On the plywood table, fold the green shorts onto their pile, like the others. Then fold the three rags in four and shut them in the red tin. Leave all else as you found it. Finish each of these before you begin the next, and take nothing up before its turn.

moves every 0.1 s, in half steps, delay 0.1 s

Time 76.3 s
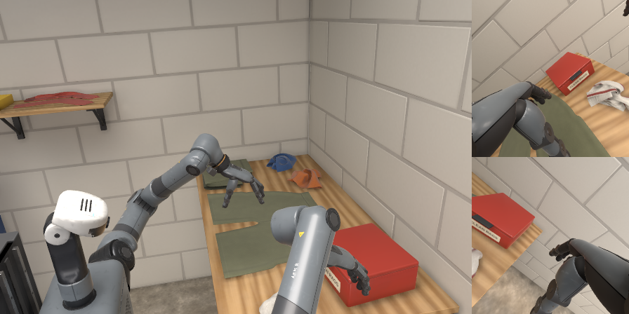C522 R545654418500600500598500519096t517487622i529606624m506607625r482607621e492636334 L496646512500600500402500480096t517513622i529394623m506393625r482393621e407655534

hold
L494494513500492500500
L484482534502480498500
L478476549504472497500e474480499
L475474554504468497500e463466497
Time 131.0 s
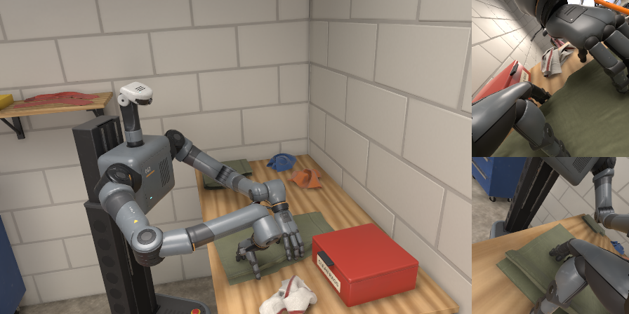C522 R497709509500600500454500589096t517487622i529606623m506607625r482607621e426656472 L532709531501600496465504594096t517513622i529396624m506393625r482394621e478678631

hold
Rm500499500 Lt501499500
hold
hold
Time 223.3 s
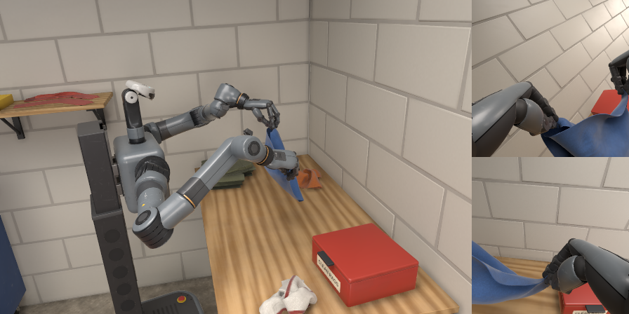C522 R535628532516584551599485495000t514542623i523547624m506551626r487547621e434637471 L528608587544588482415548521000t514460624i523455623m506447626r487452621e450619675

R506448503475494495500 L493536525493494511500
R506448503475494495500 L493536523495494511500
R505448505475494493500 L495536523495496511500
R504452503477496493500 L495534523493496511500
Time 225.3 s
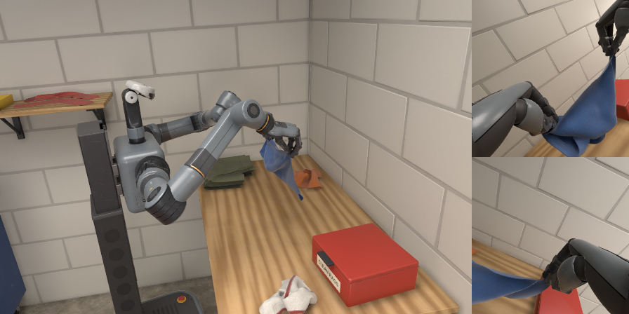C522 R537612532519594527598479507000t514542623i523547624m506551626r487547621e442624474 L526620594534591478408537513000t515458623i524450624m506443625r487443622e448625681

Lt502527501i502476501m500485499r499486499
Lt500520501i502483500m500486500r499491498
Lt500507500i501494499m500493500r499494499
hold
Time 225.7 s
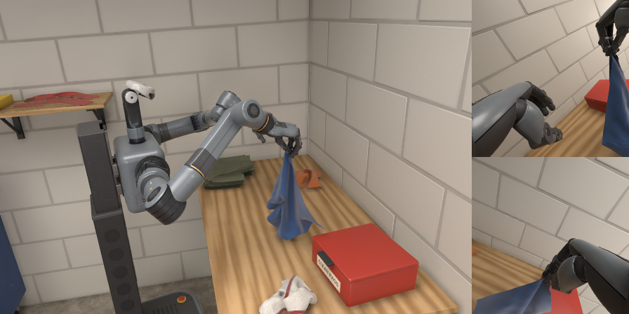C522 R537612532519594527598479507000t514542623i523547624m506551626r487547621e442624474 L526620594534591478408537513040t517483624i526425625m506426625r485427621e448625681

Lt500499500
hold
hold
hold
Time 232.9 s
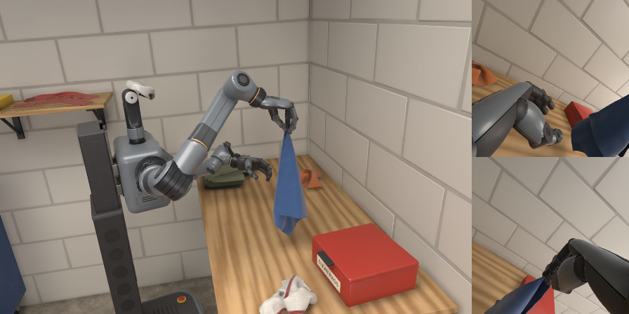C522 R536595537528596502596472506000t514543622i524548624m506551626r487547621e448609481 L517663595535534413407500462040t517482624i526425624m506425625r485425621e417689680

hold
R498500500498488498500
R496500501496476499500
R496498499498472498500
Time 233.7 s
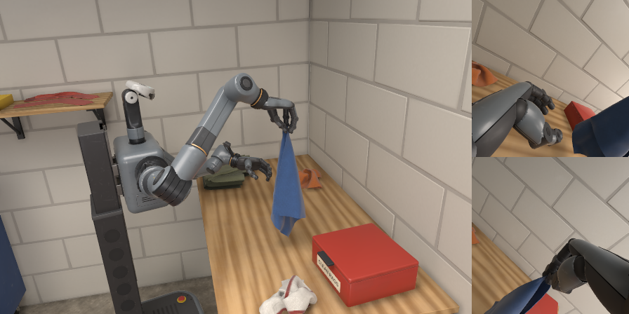C522 R535595537528596507589471535000t514543622i523547624m506552626r487547621e447613479 L517663595535534413407500462040t517482624i526425624m506425625r485425621e417689680

R496500499498472498500
R498500498498472498500
R498498500498472498500
R498498500498472498500
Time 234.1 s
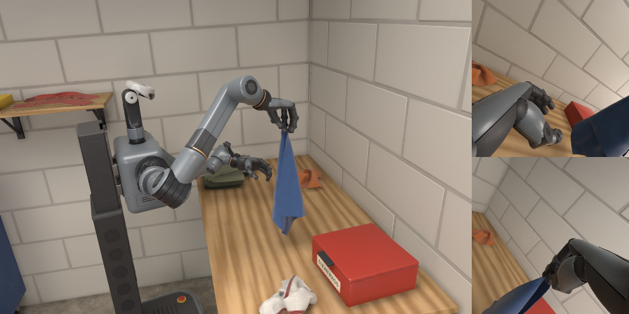C522 R534595537527596511580471553000t514543622i523547624m506552626r487547621e447614479 L517663595535534413407500462040t517482624i526425624m506425625r485425621e417689680

R496498501498472498500
R496500501498472500500
R498500498498472500500
R498500498498472498500
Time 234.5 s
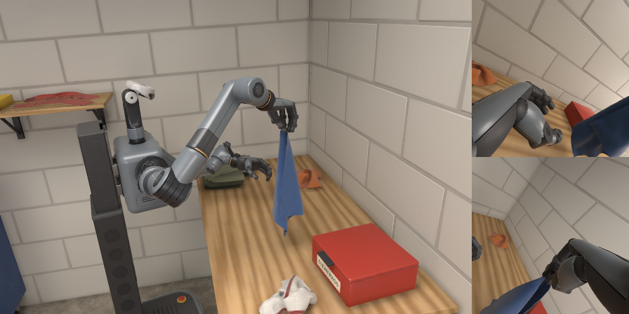C522 R534595537525596515567472569000t514543622i523547624m506552626r487547621e447613479 L517663595535534413407500462040t517482624i526425624m506425625r485425621e417689680

R498500500498472498500
R498498500498472498500
R498498500498472498500
R498500500498472498500
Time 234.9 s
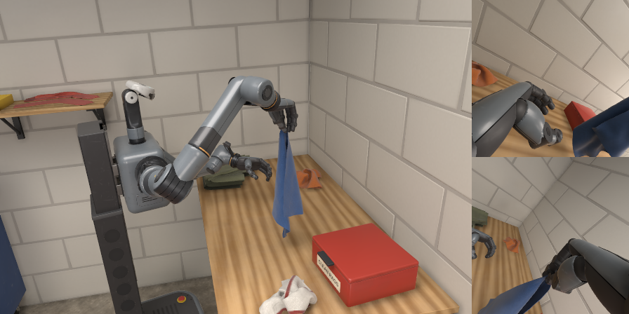C522 R533595537523596519550472582000t514543622i523547624m506552626r487547621e448610481 L517663595535534413407500462040t517482624i526425624m506425625r485425621e417689680

R498500500498472498500
R498500500498472498500
R498500498498472498500
R496500501496472499500
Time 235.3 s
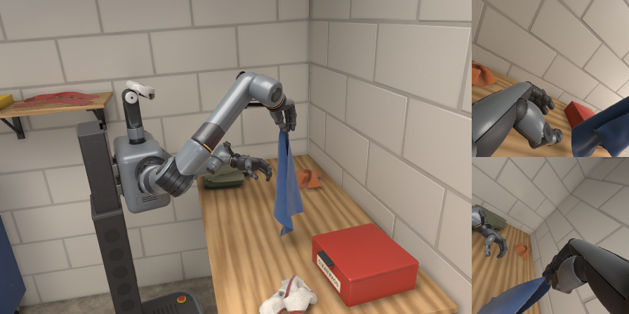C522 R533595537520596522532473591000t514543622i523547624m506552626r487547621e450606483 L517663595535534413407500462040t517482624i526425624m506425625r485425621e417689680

R498500500496474499500
R498498500498474498500
R498500500498472498500
R498500500498472498500e515478524
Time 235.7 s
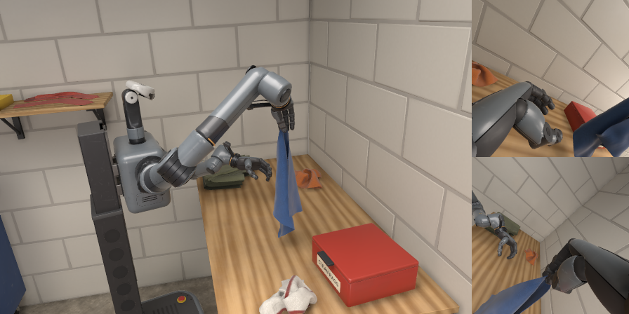C522 R532595537517596523512474596000t514543622i523547624m506552626r487547621e451600488 L517663595535534413407500462040t517482624i526425624m506425625r485425621e417689680

R498500500498474500500
R498500500498482500500
hold
hold
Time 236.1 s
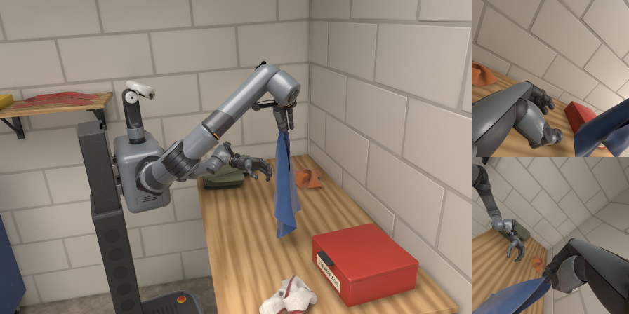C522 R532595538514596524500475597000t514543622i523547624m506552626r487547621e454597491 L517663595535534413407500462040t517482624i526425624m506425625r485425621e417689680

hold
hold
hold
hold
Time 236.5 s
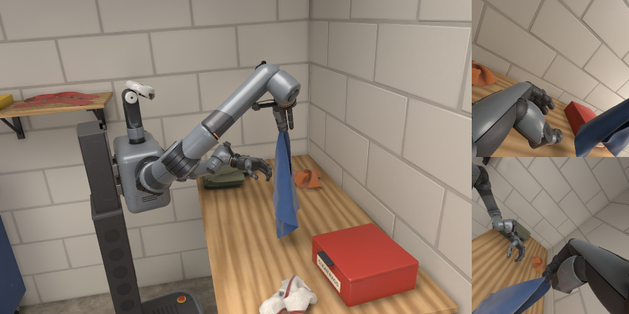C522 R532595537514596524500476597000t514543622i523547624m506552626r487547621e454597491 L517663595535534413407500462040t517482624i526425624m506425625r485425621e417689680

hold
hold
hold
hold
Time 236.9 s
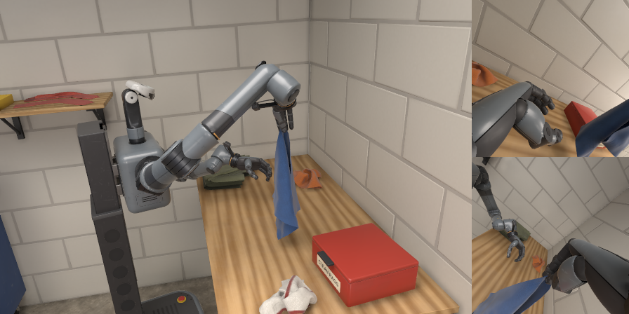C522 R532595537514596524500476597000t514543622i523547624m506552626r487547621e454597491 L517663595535534413407500462040t517482624i526425624m506425625r485425621e417689680

hold
hold
hold
hold
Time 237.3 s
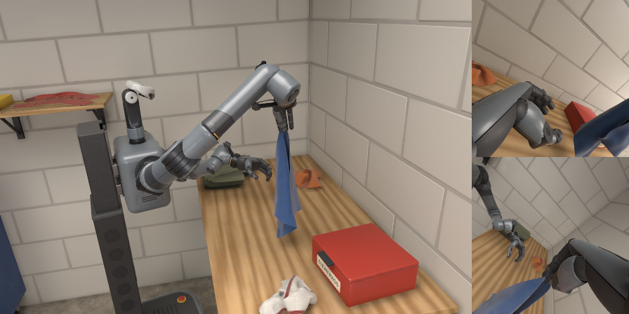C522 R532595537514596524500476597000t514543622i523547624m506552626r487547621e454597491 L517663595535534413407500462040t517482624i526425624m506425625r485425621e417689680

hold
hold
hold
hold
hold
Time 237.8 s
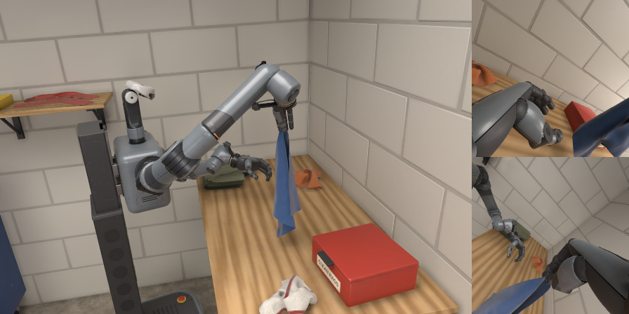C522 R532595537514596524500476597000t514543622i523547624m506552626r487547621e454597491 L517663595535534413407500462040t517482624i526425624m506425625r485425621e417689680

Ri498478488
hold
hold
hold
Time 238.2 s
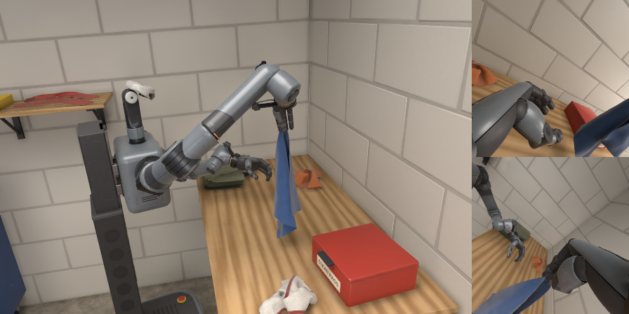C522 R532595537514596524500476597000t514543622i523547624m506551626r487547621e454597491 L517663595535534413407500462040t517482624i526425624m506425625r485425621e417689680

hold
hold
hold
hold
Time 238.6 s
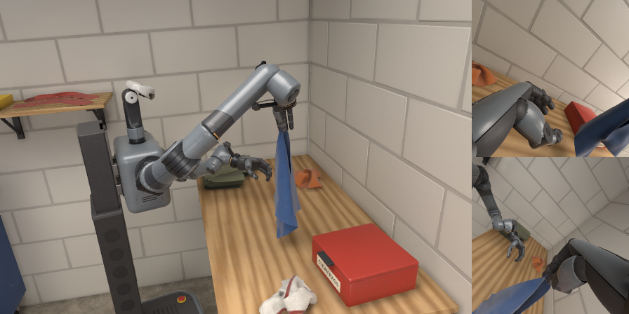C522 R532595537514596524500476597000t514543622i523547624m506551626r487547621e454597491 L517663595535534413407500462040t517482624i526425624m506425625r485425621e417689680

hold
hold
hold
hold
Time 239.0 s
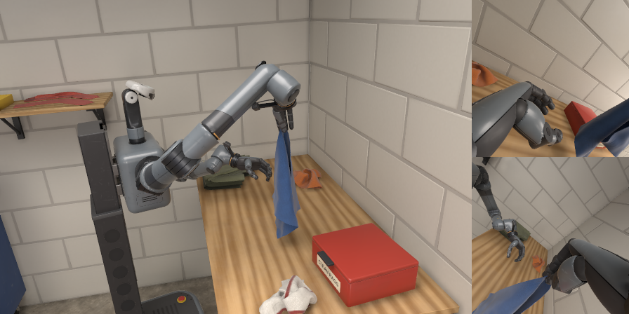C522 R532595537514596524500476597000t514543622i523547624m506551626r487547621e454597491 L517663595535534413407500462040t517482624i526425624m506425625r485425621e417689680

hold
L501500478498500498500t500494500i500504500m500505500r500505500
L502502453494502497500
L502500441492502497500i500504500m500505500r500505500e512514456
L502500443494500497500t500499500i500499500m500501500e511512458
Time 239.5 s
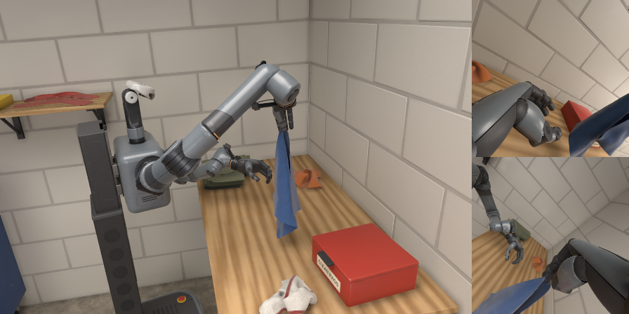C522 R532595537514596524500476597000t514543622i523547624m506551626r487547621e454597491 L517663587535531411407500463030t517476624i526429624m506430625r485429621e418692674

L500500443494500497500t500493499i500503500m500502500e510512456
L501500445492502497500t500499500i500501500m500501500e513506464
L501500445492502497500t500496499i500502500m500502500e519498475
L501500445494502497500t500503500i500501500m500499500e521492479
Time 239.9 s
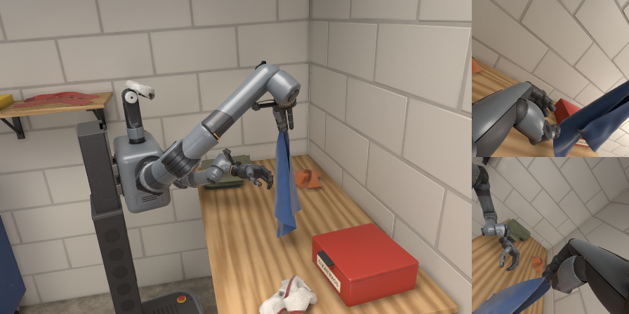C522 R532595537514596524500476597000t514543622i523547624m506551626r487547621e454597491 L517663575535525410407500464026t517473623i526430624m506431625r485430621e421693666

L503502445494502497500m500499500e519494475
L502500443492502497500m500499500e514500466
L501500445492502497500e506506455
L501500449494500497500e502508453
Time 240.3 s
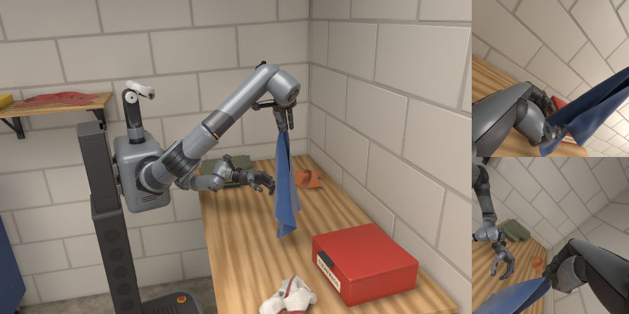C522 R532595537514596524500476597000t514543622i523547624m506551626r487547621e454597491 L518663563534519408406500466028t517475623i526431624m506431625r485430621e424692659

L500500468496500499500
L498500488
hold
hold
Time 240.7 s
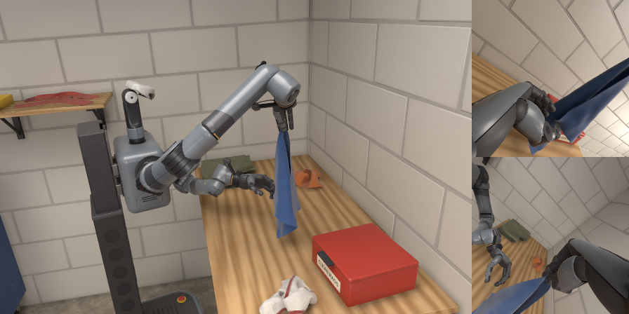C522 R532595537514596524500476597000t514543622i523547624m506551626r487547621e454597491 L518663558534517407406500466028t517476623i526431624m506431625r485430621e425693655

hold
hold
L505500495
L511498492
L513498490
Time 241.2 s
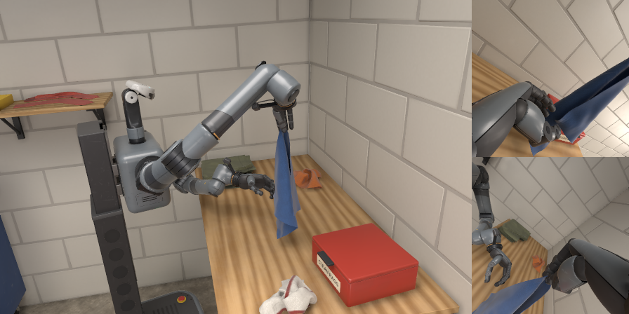C522 R532595538514596524500476597000t514543622i523547624m506551626r487547621e454597491 L519663558534517407406500466028t517476623i526431624m506431625r485430621e425692654

L513500488
L510500487
L506500485
L506500485e509494491
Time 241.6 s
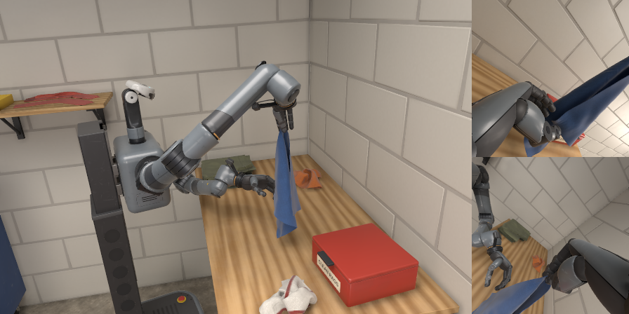C522 R532595537514596524500476597000t514543622i523547624m506551626r487547621e454597491 L521663555534517407406500466028t517476623i526431624m506431625r485430621e427692651

L506502483e514490496
L506502483e514488498
L504504485e512490498
L504502485e514490498
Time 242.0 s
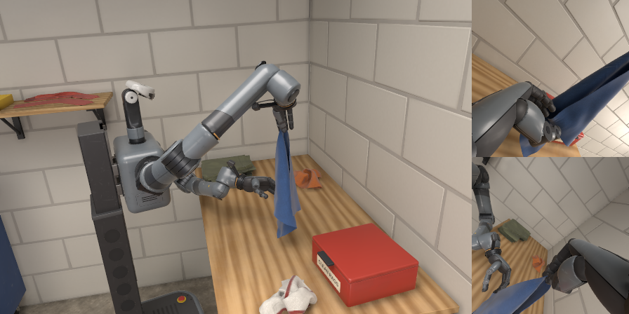C522 R532595537514596524500476597000t514543622i523547624m506551626r487547621e454597491 L522663552534517407406500466028t517476623i526431624m506431625r485430621e430689650

L506504485e514488496
L506502483e514488496
L504502485e512488496
L503500492
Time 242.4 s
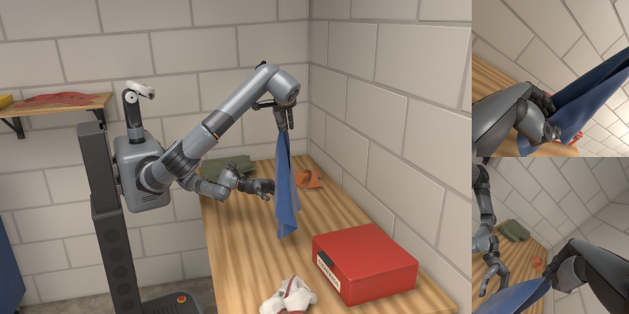C522 R532595537514596524500476597000t514543622i523547624m506551626r487547621e454597491 L524664548534517408406500466028t517476623i526431624m506431625r485430621e432687649

hold
hold
hold
hold
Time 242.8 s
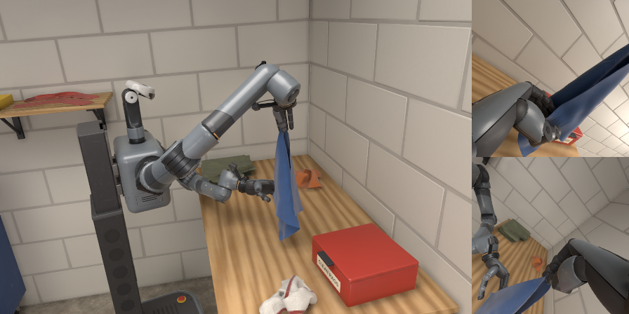C522 R532595537514596524500476597000t514543622i523547624m506551626r487547621e454597491 L524664547534517408406500466028t517476623i526431624m506431625r485430621e433687649

hold
hold
hold
hold
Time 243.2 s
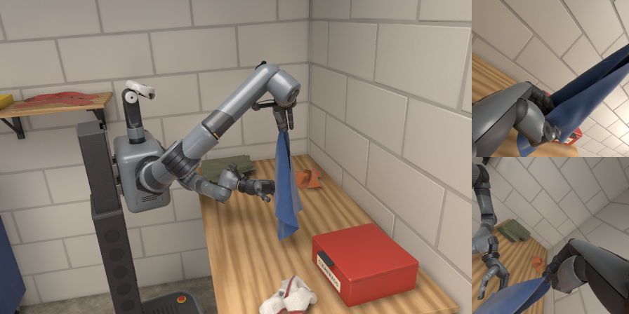C522 R532595537514596524500476597000t514543622i523547624m506551626r487547621e454597491 L524664547534517408406500466028t517476623i526431624m506431625r485430621e433687649

hold
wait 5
Lt500496500i500503500m500505500r500504500
Li500504500r500505500
Lt500496500m500505500r500505500
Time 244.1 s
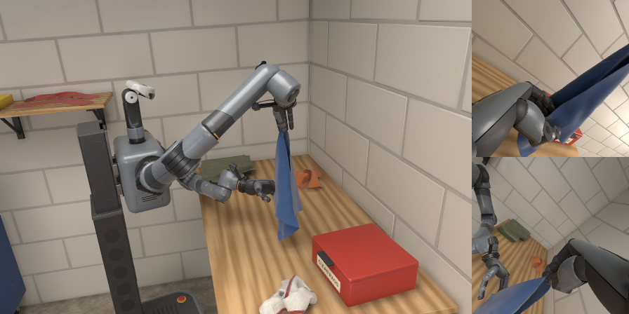C522 R532595537514596524500476597000t514543622i523547624m506552626r487547621e454597491 L524664547534517408406500466025t517474623i525432624m506433625r486432621e433687649

Lt500497500i500504500m500505500r500505500
Lt500497500i500504500m500505500r500505500
Lt500497500i500504500m500505500r500505500
Lt500496500i500504500m500505500r500505500
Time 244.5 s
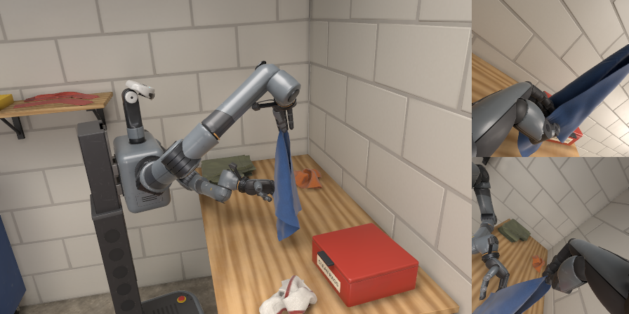C522 R532595537514596524500476597000t514543622i523547624m506552626r487547621e454597491 L524664547534517408406500466015t517470623i525437624m506439625r486439621e433687649

Lt500496500i500504500m500505500r500505500
Lt500496500i500504500m500506500r500505500
Lt500496500i500504500m500506500r500505500
Lt500496500i500504500m500506499r500505500
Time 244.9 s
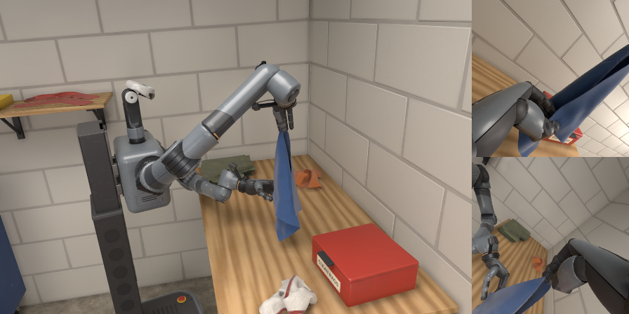C522 R532595537514596524500476597000t514543622i523547624m506552626r487547621e454597491 L524664547534517408406500466005t517465623i524442624m506445625r487444621e433687649

Lt500496500i500504500m500506499r500505500
Lt500496500i500505500m500505500r500505500
Lt500495500i500505500r500504500
Lt500494500i499505500
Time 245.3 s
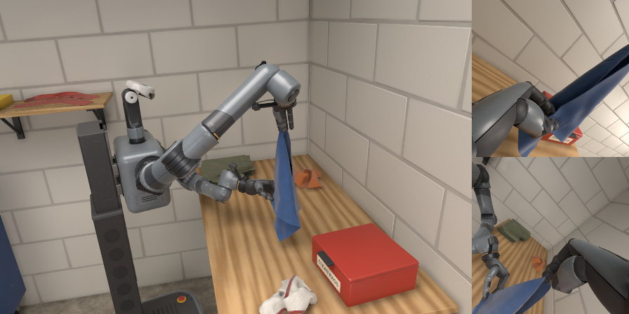C522 R532595537514596524500476597000t514543622i523547624m506552626r487547621e454597491 L524664547534517408406500466000t517464624i524446625m506450626r487450621e433687649

Lt500497499i500505499
Lt501483494i499509496m500506496
Lt504468486i499517492m500511494
Lt506456475i498524487m500515491
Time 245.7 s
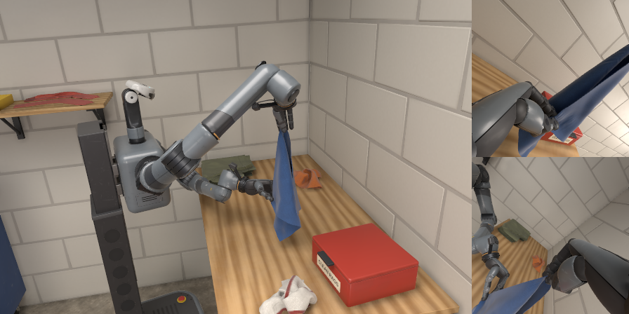C522 R532595537514596524500476597000t514543622i523547624m506552626r487547621e454597491 L524664547534517408406500466000t517463624i524449625m506450626r487452621e433687649

Lt506457476
Lm500514492
hold
hold
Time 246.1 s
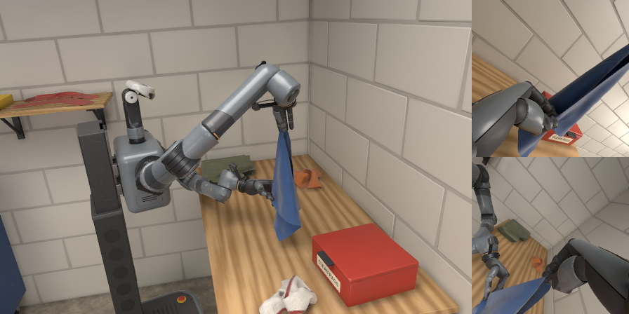C522 R532595537514596524500476597000t514543622i523547624m506552626r487547621e454597491 L524664547534517408406500466000t518460624i524448625m506452625r487452621e433687649

hold
hold
hold
hold
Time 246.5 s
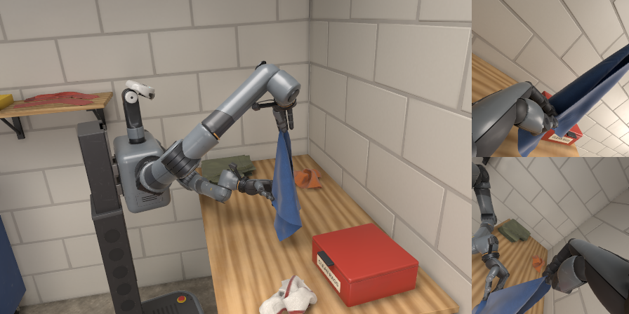C522 R532595537514596524500476597000t514543622i523547624m506552626r487547621e454597491 L524664547534517408406500466000t518460624i524447625m506452625r487452621e433687649

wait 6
R498508502498508502500 L491496525508500503500
R496514503497518504500 L483492551517502506500
R494516503497522504500 L478488561519504508500e515468581
R495516505496520503500 L478488559519504508500e514464577
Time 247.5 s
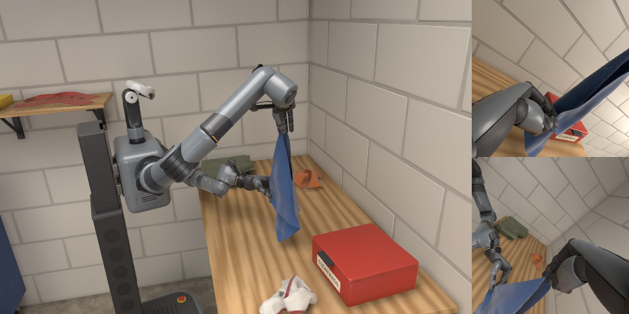C522 R531597538514597521511477597000t514543622i523547624m506551626r487547621e452600488 L521663556532527409406500467000t518460624i524447625m506452625r487452621e434683660

R494518503496520503500 L478488559521502505500e510462573
R494518501499522504500 L480488559521502505500
R496516503499520504500 L482488559519504508500
R496516503497520504500 L482488559519504508500
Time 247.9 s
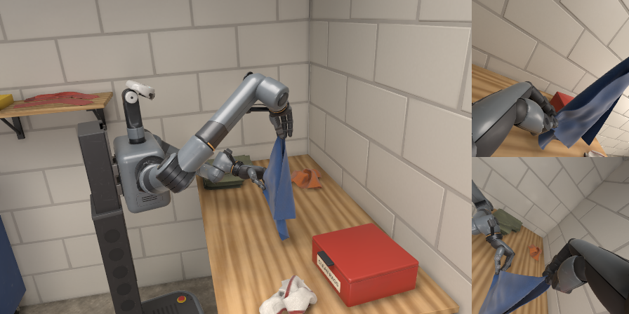C522 R530601538514598517526480594000t514543622i523547624m506551626r487547621e450606483 L517661569529541414405500468000t518460624i524447625m506452625r487452621e436675674

R495516505497522504500 L483482557521502507500
R495516505499522504500 L487478550523502507500e507444550
R495516507499520504500 L488474548523504507500
R494518513499520506500 L490472548521504505500
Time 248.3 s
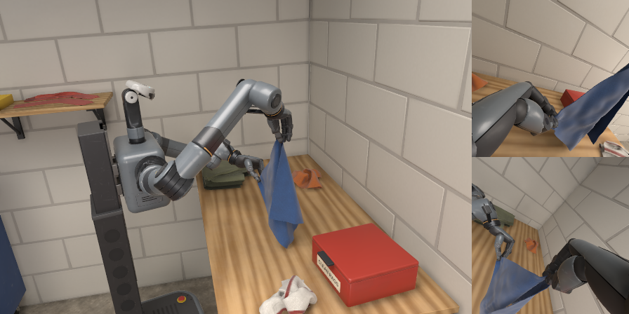C522 R529605539513598513541483589000t514543622i523547624m506551626r487547621e448610481 L514657581525556421405500470000t518460624i524447625m506453625r487452621e436665685

R492516517501520506500 L490474548521504505500
R490516517501520506500 L491474550523504507500
R492516517501522506500 L489472550523504507500
R492516517501522506500 L488472548523502507500
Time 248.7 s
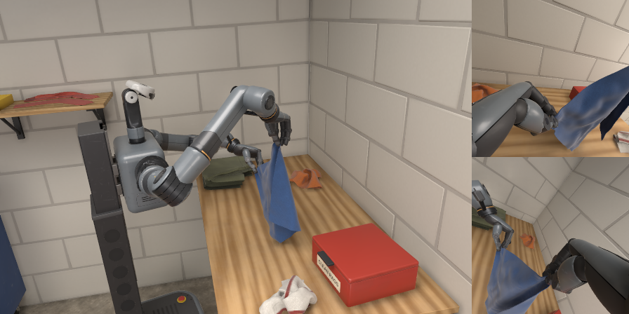C522 R528609543510599512555485582000t514543622i524547624m506551626r487547621e447613479 L511652592520569430404501473000t517460624i524447625m506453625r487452621e436654692

R492516517499520506500 L490474548521502507500e494446527
R492514517499520506500 L490476548521504507500
R492516517501522504500 L491474550523504505500
R492516515501522504500 L490474546523504505500
